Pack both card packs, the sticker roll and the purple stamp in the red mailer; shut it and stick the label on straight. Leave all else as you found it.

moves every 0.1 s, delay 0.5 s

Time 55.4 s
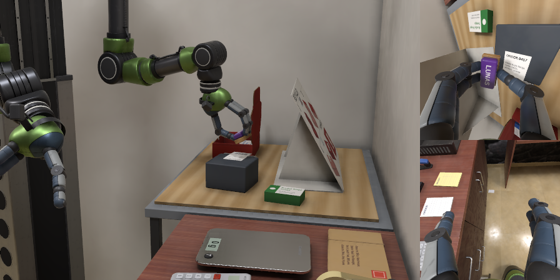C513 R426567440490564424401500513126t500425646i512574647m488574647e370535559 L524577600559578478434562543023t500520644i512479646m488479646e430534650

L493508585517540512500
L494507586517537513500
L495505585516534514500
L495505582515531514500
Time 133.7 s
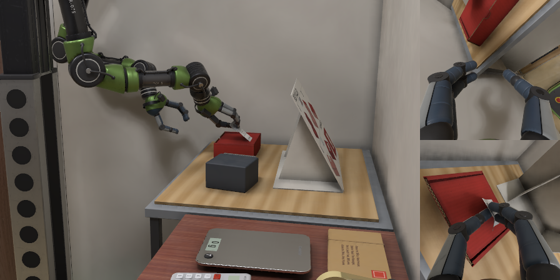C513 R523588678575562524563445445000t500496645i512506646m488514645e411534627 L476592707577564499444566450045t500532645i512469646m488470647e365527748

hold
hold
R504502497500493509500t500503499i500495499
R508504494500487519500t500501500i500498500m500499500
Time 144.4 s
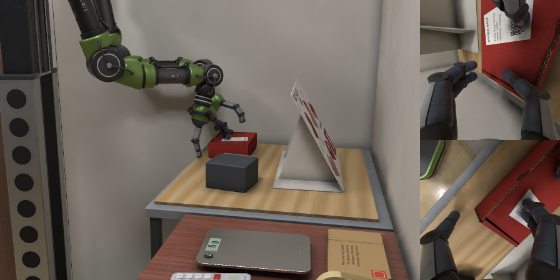C513 R505602669527593523572464560110t500436646i512563647m488563646e424531633 L526592698572565475439576521043t500530645i512469646m488470647e414534730

Rm500498501
R500501500499500501500 Lt500514502
R499502501499501502500
R499502502498503502500i500499500 Lt500514502
R498502504499505502500 Lt500515502
R498502506499507501500
R497502508499508501500m500497501
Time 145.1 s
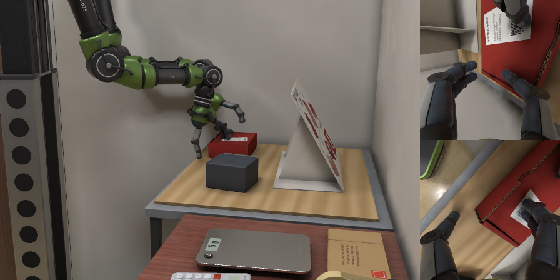C513 R505603669528593523572464560111t500436646i512563647m488564646e424531633 L526592698572565475439576521043t500530645i512469646m488470647e414534730

R497502509499508501500i500499500 Lt500515502
R498502509499508502500
R498502510499508502500m500496500 Lt500516502
R498502509499508502500m500496501
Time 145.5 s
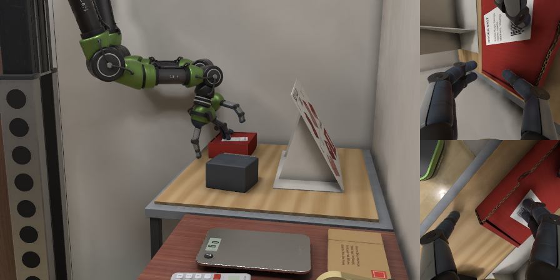C513 R505603670528594522574465558111t500436646i512563646m488564646e425531634 L526592698572564475439576521043t500530645i512469646m488470647e414534730

R498502508499506501500
R499502506500504501500
Rm500496501
Ri500500501 Lt500516502
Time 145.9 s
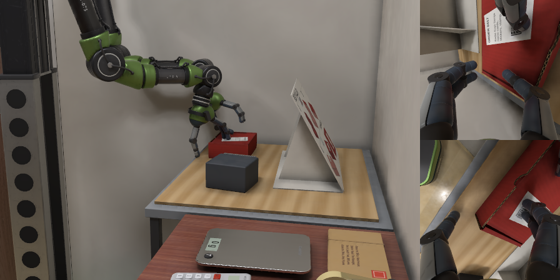C513 R504603672530594519579465551110t500436646i512563646m488564646e425531634 L526591698572564475439576521044t500531645i512469646m488470647e414534730

hold
Rm500496501
hold
R500501501
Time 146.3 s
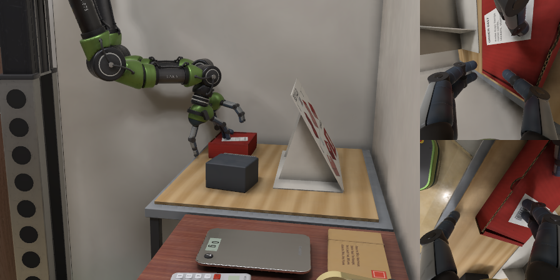C513 R504603674531594517582465545110t500436646i512563646m488564646e425531635 L526591698572564475439577521044t500531645i512469646m488470647e414534730

R499497500 Lt500517501
R496494499
R491492496
R488492493m500497501
R485494492m500501500
R487496492m500503500
R491498495m500503499
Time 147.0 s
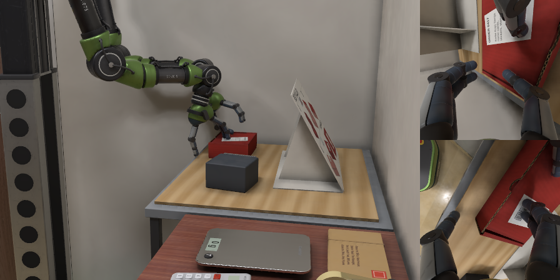C513 R504602674531594517582465545110t500436646i512563647m488563647e425531635 L526591698572564475439576521044t500531646i512469646m488470647e414534730

hold
hold
Lt500518501
hold
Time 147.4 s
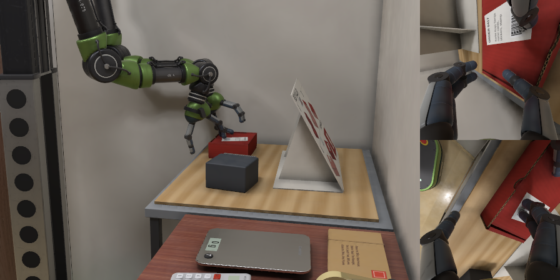C513 R500600672530594517582465545108t500436646i512563647m488560647e422532634 L526591698572564475439576521044t500531646i512469646m488470647e414534730

hold
hold
hold
R501500500
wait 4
Rt500494498i500506498m500506499
Rt500482494i500518494m500518495
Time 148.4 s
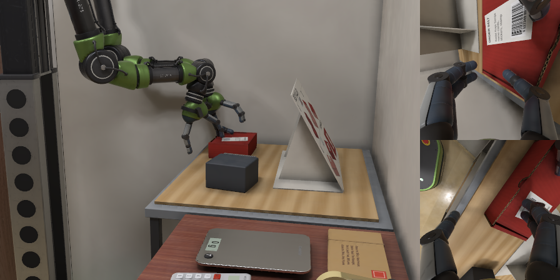C513 R499600671530594517582466545110t500436646i512563647m488563646e420532632 L526591698572564475439577521045t500531646i512469646m488470647e414534730

Rt500469487i500531488m500531488
Rt500468484i500533484m500533484
Rt500477486i500523486m500523486
hold
hold
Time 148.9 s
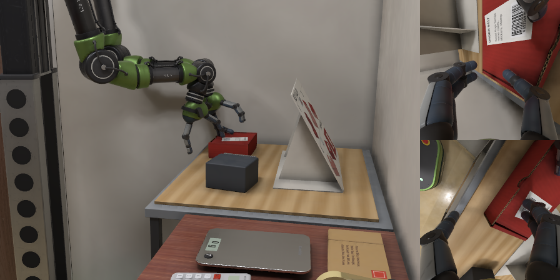C513 R499600671530594517582466545115t500433645i512565646m488566646e420532633 L526591698572564475439577521045t500531646i512469646m488470647e414534730

hold
R499509496500498500500 Lt500518501
R498518492500497500500
R497524489500496500500
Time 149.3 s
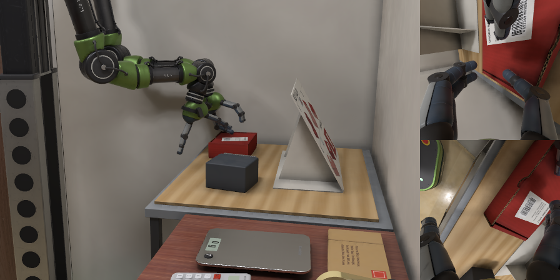C513 R499600671530594517582466545126t500399629i512600631m488600631e420532633 L526591698572564475439577521045t500531646i512469646m488470647e414534730

R497524490500496500500
R497521492
R498517495
R499515498
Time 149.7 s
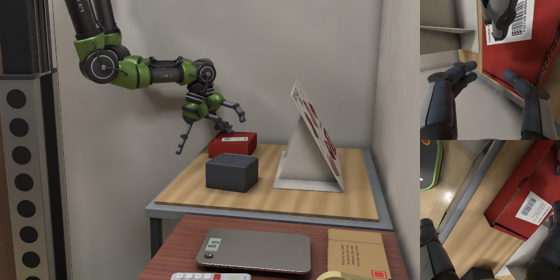C513 R499601671530594517582466546126t500397627i512600630m488601629e420532633 L526591698572564475439577521045t500531646i512469646m488470647e414534730

R499513499
hold
Ri500502499
hold
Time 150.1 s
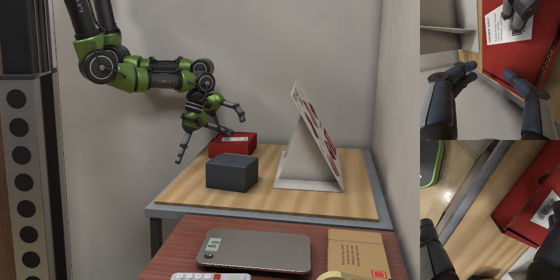C513 R498608668529594518580466549126t500397627i512600630m488601629e419532632 L526591698572564475439577521045t500532646i512469646m488470647e414534730

hold
Ri500498501
hold
R500504500i500497502m500498502
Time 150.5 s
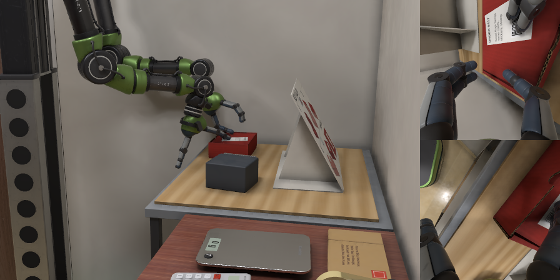C513 R498611668531593519579464549126t500397627i512602629m488603628e419532631 L526591698573564475439577521045t500532646i512469646m488470647e414534730

R500505499497500502500
R500506499495500501500m500497502
R499506500495501501500
R498506502495503501500i500497502m500496503
R497506504496505502500
R497506506497506503500
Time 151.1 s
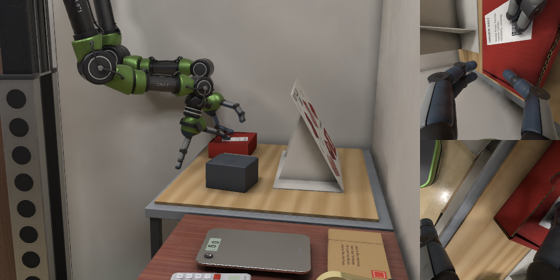C513 R498611668531593519579463549126t500397627i512603628m488604627e418533631 L526591698572564475439577521045t500532646i512469646m488470647e414534730

R496505507497506504500i500497502m500496503
R496505508497506504500
R497505509497507505500i500497502
R497506509498507505500 Lt500518500
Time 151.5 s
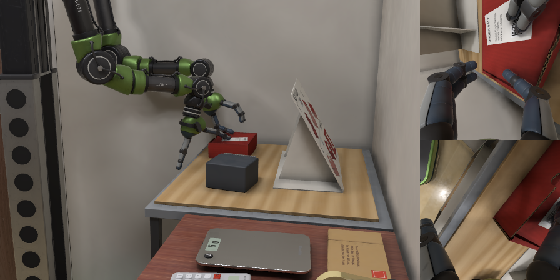C513 R498611668534592517579462549126t500397627i512603628m488603628e418533631 L526591698573564475439577521045t500532646i512469646m488470647e414534730

R497506510498506505500i500497502m500496503
R497506510497506505500
R497506510497505505500 Lt500518501
R498506508497504505500
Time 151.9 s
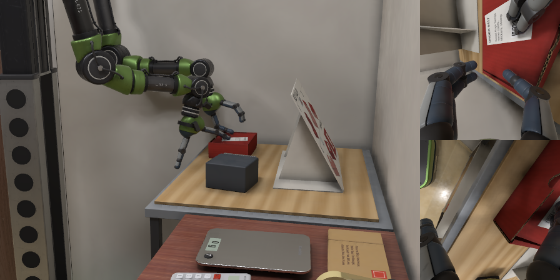C513 R498611669536592514582462543126t500397627i512603628m488603628e418533632 L526591698573564475439577521045t500532646i512469646m488470647e414534730

hold
hold
Lt500517502
hold
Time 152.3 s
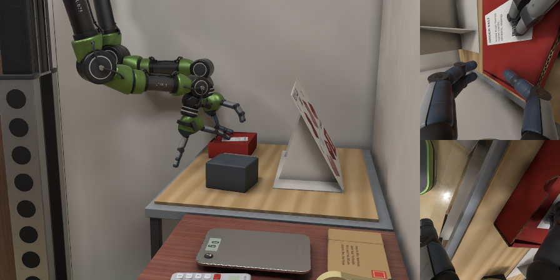C513 R497611672537592511585461536126t500397627i512602628m488602628e418533633 L527591698573564475440577521045t500532645i512469646m488470647e414534730

hold
R499495500
R498485498
R498473496
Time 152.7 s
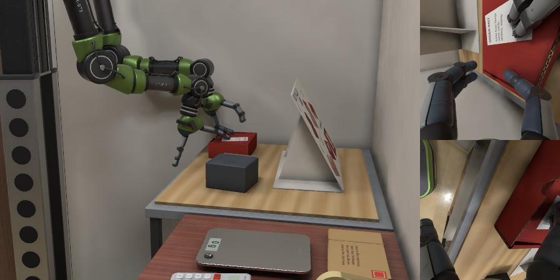C513 R497611673537592510586461532126t500397627i512602628m488602628e418532633 L527591698573564475440577521045t500532645i512469646m488470647e414534730

R498464494
R498462493i500502499m500502499
R498467494i500503498m500503498
R498478496
R499487498
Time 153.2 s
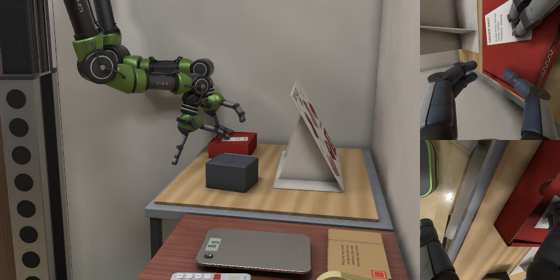C513 R496610673535593509587464534126t500397627i512600630m488600630e418532633 L527591698572564475439577521045t500532645i512469646m488470647e414534730

hold
Lt500517502
hold
R500500500
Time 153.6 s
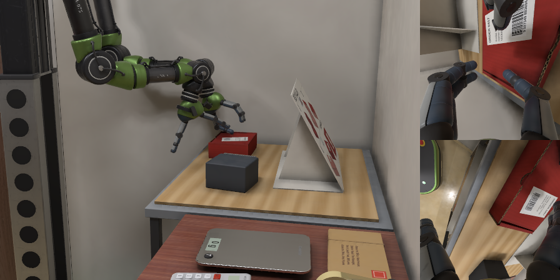C513 R496599671533594509587466535126t500397627i512602629m488602629e417533632 L527591698572564475439577521045t500532645i512469646m488470647e414534730

Rt500501500 Lt500517501
Rt500504503i500497503m500496503
Rt500513509i500488509m500488509
Rt500521515i500478515m500478515
Rt500523515i500476514m500476514
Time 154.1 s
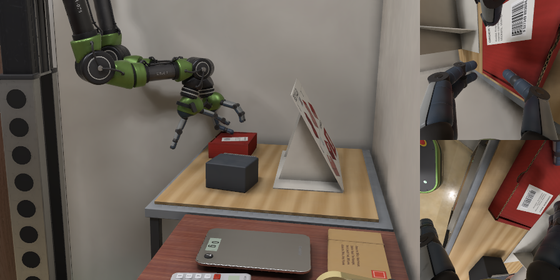C513 R496597671533594508587466535126t500397627i512602629m488602629e417533632 L526591698572564475439577521045t500532646i512469646m488470647e414534730

Rt500517510i500482510m500482510
hold
hold
hold
R503496500501497498500t500505500i500495500m500495500
